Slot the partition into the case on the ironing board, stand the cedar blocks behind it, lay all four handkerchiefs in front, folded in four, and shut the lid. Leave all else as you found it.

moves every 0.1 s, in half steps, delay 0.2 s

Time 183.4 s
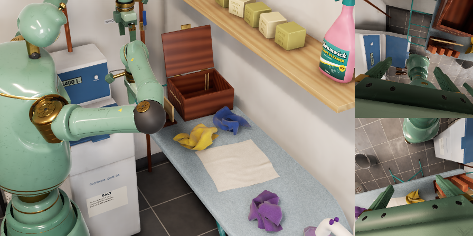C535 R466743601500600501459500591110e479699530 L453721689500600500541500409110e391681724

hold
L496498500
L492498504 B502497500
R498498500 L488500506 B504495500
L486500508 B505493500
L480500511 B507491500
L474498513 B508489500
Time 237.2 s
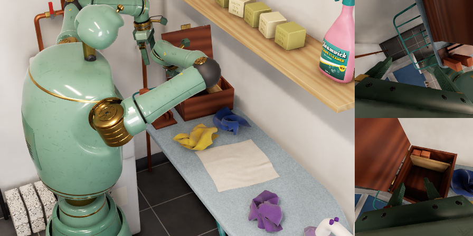C535 R508749670538574555582500443050e520693578 L472750709517598496481500402110e396707736

R460502491500462502500
R460502489500464500500
R460500489500464500500
R460500489500462500500
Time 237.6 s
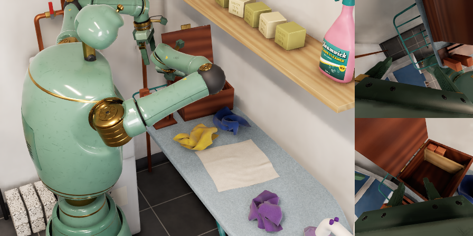C535 R500749669522574564595500468050e523695573 L472750709517598497481500402110e396707736

R462500489500462502500
R462502487500464502500
R462502487500466500500
R464500489500468500500
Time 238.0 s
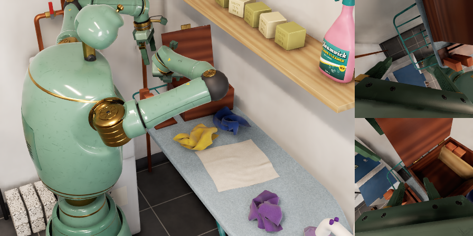C535 R492749666504574567600500494050e525698568 L472750709517598497481500402110e396707736

R466500489500468500500
R468500489500470502500
R468502489500472502500e502504496
R466508485500474500500
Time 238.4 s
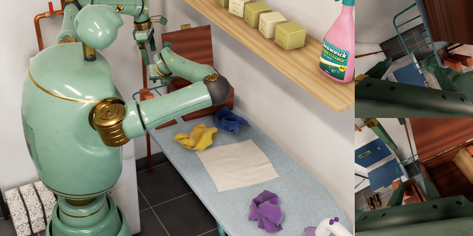C535 R484750664488574566598500518050e527700566 L472750709517598497481500402110e396707736

R460516483500474500500
R457520481500476500500
R459522481500480500500
R472530487500486500500
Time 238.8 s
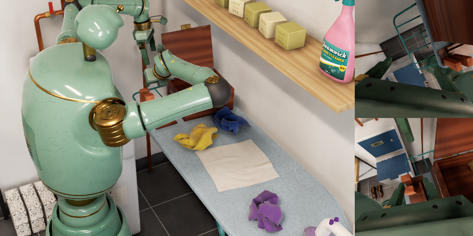C535 R477752661475574562593500537050e527702565 L472750709517598497481500402110e396707736

R486538494
R496540498
R498538498
R498524498
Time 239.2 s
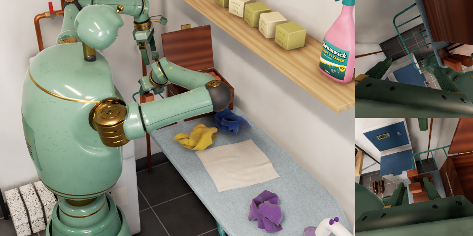C535 R472759659470574560590500544050e528706566 L472750709517598497481500402110e396707736

hold
R500500500500500500500
hold
hold
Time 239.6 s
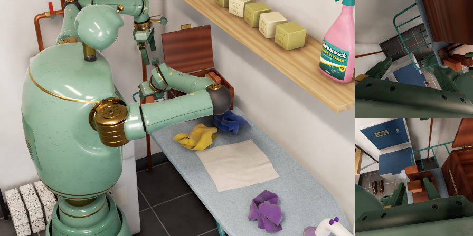C535 R472763659470574560590500544050e528710567 L472750709517598497481500402110e396707736

R500498500500500500467
hold
hold
hold
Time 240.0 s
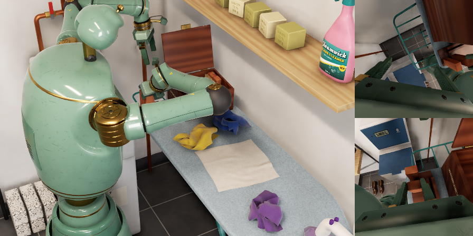C535 R472763659470574560590500544034e528710567 L472750709517598497481500402110e396707736

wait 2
R500482498
R500464498
R498456498
R498456500
R500454500e494468496
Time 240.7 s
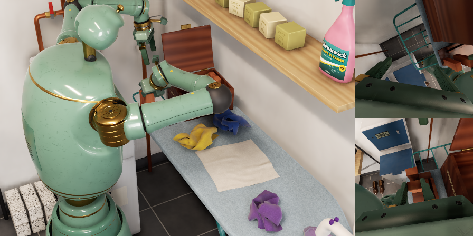C535 R472760659470574560590500544034e528707566 L472750709517598497481500402110e396707736

R500452500e494468494
R500448498e494470492
R502448498
R514460506500508500500
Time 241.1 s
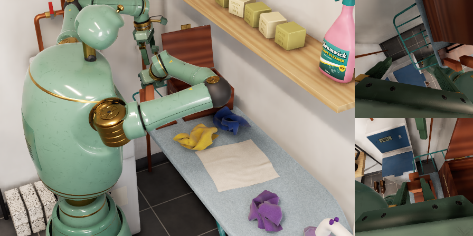C535 R472750659470574560590500544034e527701565 L472750709517598497481500402110e396707736

R530470511500516500500
R540478515500524500500
R544480517500528500500
R542486517500530500500
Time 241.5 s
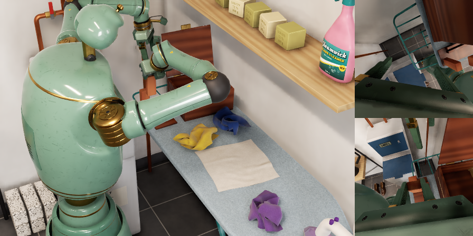C535 R475741660473574562592500539034e526696564 L472750709517598497481500402110e396707736

R538492515500532498500
R536496513500532498500
R536498513500534500500
R536498513500536500500
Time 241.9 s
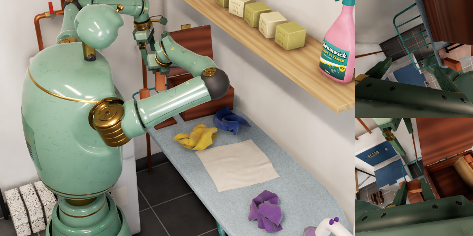C535 R484738663487574566598500519034e525693563 L472750709517598497481500402110e396707736

R536498513500536498500e488476512
R534498513500536498500e486476516
R536498513500536498500e485480522
R536500511500538500500e487484522
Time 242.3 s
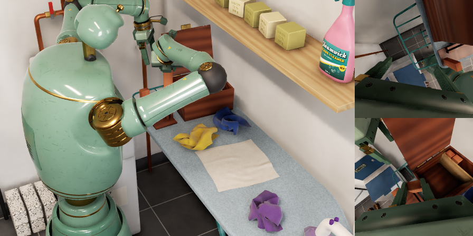C535 R492738666504574567600501493034e523689566 L472750709517598497481500402110e396707736

R536498511500538500500e485484524
R536498511500538498500e485484524
R536500511500536498500e483484526
R536498511500536498500
